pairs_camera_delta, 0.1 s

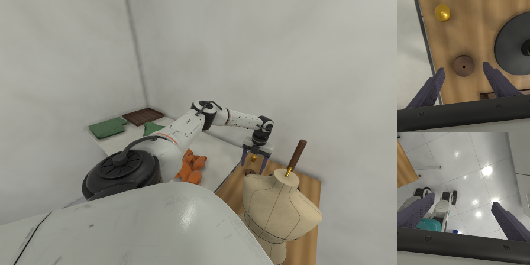R 352 294 -125, 0 86 50, 34 47 -81, 128. L 282 187 707, 0 87 50, 78 31 -54, 85. Base. Head 70 30. Camera 567, 0 -86 -50

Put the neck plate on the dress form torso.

R: position x=+0 y=+0 z=+0 | L: position x=-1 y=+14 z=+8 rotation rx=+0.2 ry=+0.0 rz=+0.0 | base forward=+0 left=+0 turn_left=+0.0 | head pan=-0.1 tilt=+0.0
